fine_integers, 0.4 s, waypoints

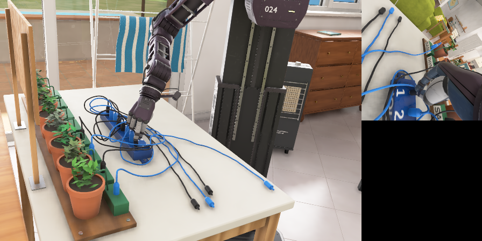R 278 -391 65, -2 -24 -97, 99 -12 1, 0, tips 10 37 101, 17 40 103, 8 51 106, -8 34 52, -18 33 46. Base. Camera 1209 -298 536, -92 3 -40, -1 100 9
27758,-39114,6543,22118,19613,-2621,0,1044,3657,10147,1732,4027,10279,840,5087,10598,-799,3400,5159,-1780,3330,4640,0,0,0

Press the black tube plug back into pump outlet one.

27659,-39317,5722,22215,19665,-2745,0,1348,3701,10282,1937,4143,10417,486,4263,10391,-797,3497,4937,-1780,3430,4440,-4,-2,-4
